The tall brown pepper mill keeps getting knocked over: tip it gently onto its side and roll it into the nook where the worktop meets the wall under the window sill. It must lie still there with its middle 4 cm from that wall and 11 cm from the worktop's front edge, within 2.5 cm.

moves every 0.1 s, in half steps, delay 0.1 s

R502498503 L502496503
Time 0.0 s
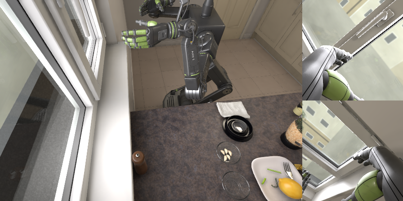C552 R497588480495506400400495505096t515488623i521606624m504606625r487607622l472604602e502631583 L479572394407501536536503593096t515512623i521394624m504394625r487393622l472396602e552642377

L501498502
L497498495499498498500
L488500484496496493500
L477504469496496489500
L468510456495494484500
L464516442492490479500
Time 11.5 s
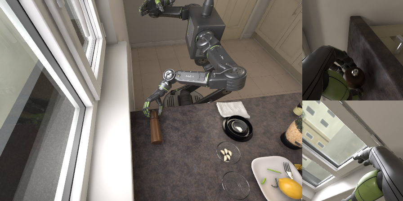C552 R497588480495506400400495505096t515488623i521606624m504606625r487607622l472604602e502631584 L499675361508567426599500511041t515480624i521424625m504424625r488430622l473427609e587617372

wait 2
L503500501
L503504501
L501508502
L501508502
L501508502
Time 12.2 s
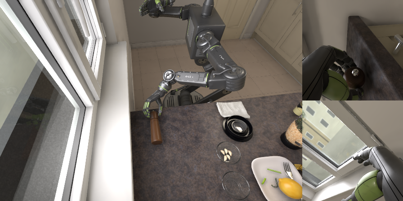C552 R497588480495506400400495505096t515488623i521606624m504606625r487607622l472604602e502631584 L499676361508567426599500511041t515480624i521425625m504424625r488430622l473427609e587618372

L501508502
L502512503
L501496502
Lt502486498r500502500
hold
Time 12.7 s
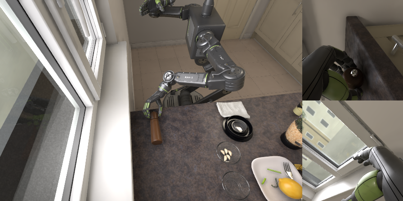C552 R497588480495506400400495505096t515488623i521606624m504606625r487607622l472604602e502631584 L500677362508567426599500511041t514480624i521425625m504424625r488429622l473427609e586618372

hold
hold
hold
Lt501493499i500503500m500503500r500500499
Lt499500500i500501500m500501500r500499500
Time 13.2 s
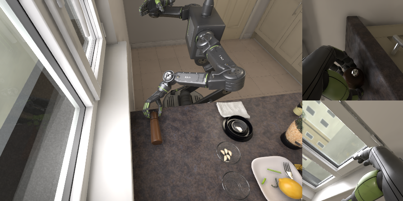C552 R497588480495506400400495505096t515488623i521606624m504606625r487607622l472604602e502631584 L499677361508567426599500511041t515480624i521425625m504424625r487430622l473427609e586618372

Lt500502500i500498500m500498500r500498500l500498500
Lt500504500i500496500m500496500r500496500l500495500
Lt500510500i500490500m500490500r500486500l500489500
Lm500492500
Lt500506500i500496500m500496500
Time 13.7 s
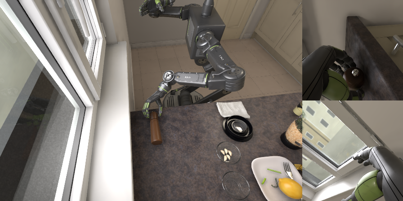C552 R497588480495506400400495505096t515488623i521606624m504606625r487607622l472604602e502631584 L499677361508567426599500511050t515485625i521420626m504419626r487425622l473422609e586618372

Ll500496500
L503490501503500501500t500510500i500490500m500491500r500489500l500488497
L504476500504500500500t500512500i500488500m500488500r500487500l500487496
L505464497511498498500
L508462493522496499500
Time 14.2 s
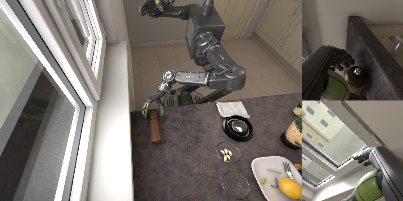C552 R497588480495506400400495505096t515488623i521606624m504606625r487607622l472604602e502631584 L500675361508568427599500511075t515498625i521408626m504408626r487408622l473407607e588617372

L510464490529494497500
L512466489531494498500
L514468485531494498500
L515470482531494498500
L518472480530494496500
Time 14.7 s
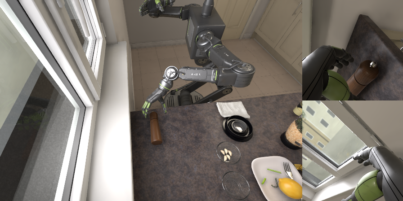C552 R497588480495506400400495505096t515488623i521606624m504606625r487607622l472604602e502631584 L502667359513584447599494515084t515503625i521404626m504403626r487403622l473403605e594613374

L520476479531494498500
L521480476531494498500
L521482476531494498500
L520486479529494497500
L517490485521496497500
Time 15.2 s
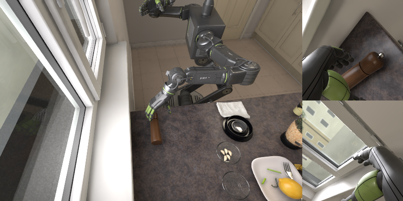C552 R497588480495506400400495505096t515488623i521606624m504606625r487607622l472604602e502631584 L507661353518595475598487518084t515503625i521404626m504403626r487403622l473403605e598612375

L511494491512498497500
hold
L501496502
L500496504500500500500
hold
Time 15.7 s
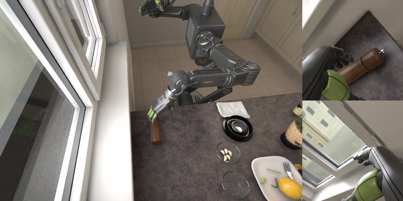C552 R497588480495506400400495505096t515488623i521606624m504606625r487607622l472604602e502631584 L510660351519597486597483518084t515503625i521404626m504403626r487403622l473403605e598612375

L501498502t505498501i500497499
Lt533478500i501487496m500490500r500496500l499499500
Lt555450487i503468485m500473496r499488497l497494498
Lt553426467i505461477m500460489r497466488l493487492
Lt519417453i504469479m500456478r496460480l491481486
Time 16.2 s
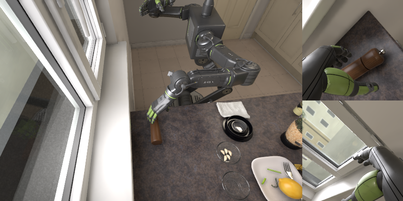C552 R497588480495506400400495505096t515488623i521606624m504606625r487607622l472604602e502631584 L510660351519597486597483518075t558474621i523383618m504386625r487395620l471399604e598612375

Lt488435459m500470480r496468480l491482485
Lt481464477i501492492m500486489
Lt486487493m500494495r499493493
Lt493496499m500497498l499498497
L502502499500500504500l499498497
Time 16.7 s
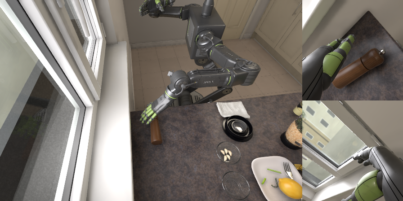C552 R497588480495506400400495505096t515488623i521606624m504606625r487607622l472604602e502631584 L510660351519597486597483518030t559397574i526357598m504347603r482356598l461379588e598612375

L502510492503502512500
L503522482503504521500t501500500
L504534475505506529500
L505540472506508534500
L506542471505508536500t499500500
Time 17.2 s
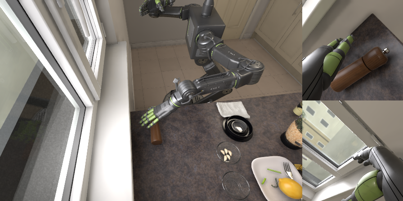C552 R497588480495506400400495505096t515488623i521606624m504606625r487607622l472604602e502631584 L509667347501599489599500514030t558397574i526357597m504346602r482355597l460380589e604612376

L505546472505506536500t498499500
L504548475505506536500
L504548479505506532500t499499500
L503548485504504523500
L502540492501504513500
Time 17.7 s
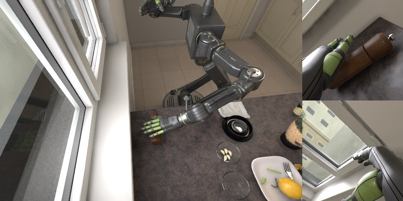C552 R497588480495506400400495505096t515488623i521606624m504606625r487607622l472604602e502631584 L509680339469595495595531509030t557396574i526357597m504346602r483355597l460380588e611624378

L501526497t499500500
L501512502
L502508503502500499500t498499500
Lt499499500l500499498
Lt499499500l500499498
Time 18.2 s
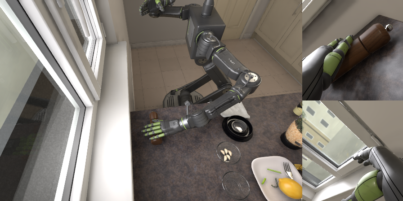C552 R497588480495506400400495505096t515488623i521606624m504606625r487607622l472604602e502631584 L509684339464593495593536508030t556396574i526357597m504346602r483355597l460378586e611632378

Lt499500500l500499498
L480504502l499499498
L439508498503502494500t497499500l499499498
L407504496503504494500t499500500
L393492495502506496500t499500501l499499497
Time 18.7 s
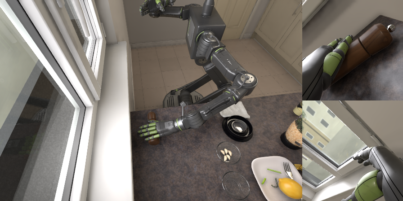C552 R497588480495506400400495505096t515488623i521606624m504606625r487607622l472604602e502631584 L500685338466594496594534507029t555395574i526357597m504346602r483355597l460377586e606631376

L413476497499506498500t503502501l499498496
L453460502t501501501l500498497
L498458504l500498497
L527464507l500498498
L551472508t500499500
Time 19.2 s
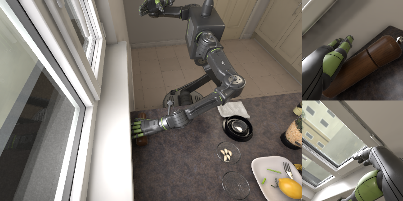C552 R497588480495506400400495505096t515488623i521606624m504606625r487607622l472604602e502631584 L487678337467594497594533504030t556397575i526357597m504346602r483355597l460378587e591629372

L570474513501500497500
L582472515499498494500l500498498
L585468515498498489500t501500500
L582462515497496488500
L580458514496496486500
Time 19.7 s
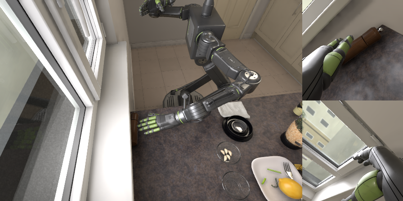C552 R497588480495506400400495505096t515488623i521606624m504606625r487607622l472604602e502631584 L507671340472596496596528506030t557396575i526357597m504346602r483355597l460376584e608627377

L572456512498496485500t497499500
L562456510499496487500
L544462509498498489500
L529472506498498492500t501500500e515494510
L514484504t501500500
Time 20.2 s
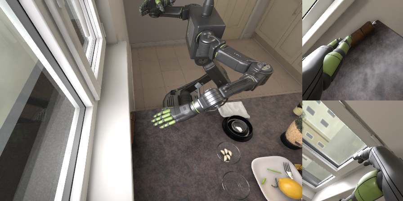C552 R497588480495506400400495505096t515488623i521606624m504606625r487607622l472604602e502631584 L524661342483598492598518508029t554396575i526357597m504346602r483355597l460376584e620621383

Lt501500500
L501496502t501500500
L499498503
hold
hold
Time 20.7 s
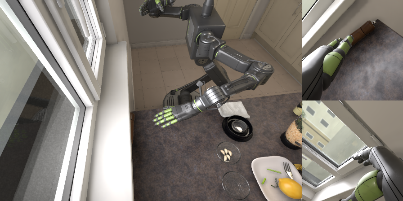C552 R497588480495506400400495505096t515488623i521606624m504606625r487607622l472604602e502631584 L525660342484598492598517509030t556396574i526357597m504346602r483355597l460376584e621621384

Lt499500500
L498500501
hold
hold
hold
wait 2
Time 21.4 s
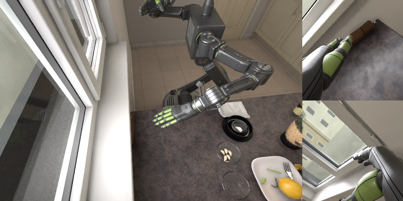C552 R497588480495506400400495505096t515488623i521606624m504606625r487607622l472604602e502631584 L525660342484598492598516509030t555396574i526357597m504346602r483355597l460376584e621621384

hold
hold
hold
hold
hold
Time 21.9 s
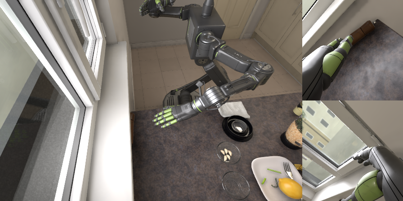C552 R497588480495506400400495505096t515488623i521606624m504606625r487607622l472604602e502631584 L525660342484598492598516509030t555396574i526357597m504346602r483355597l460376584e621621384

done
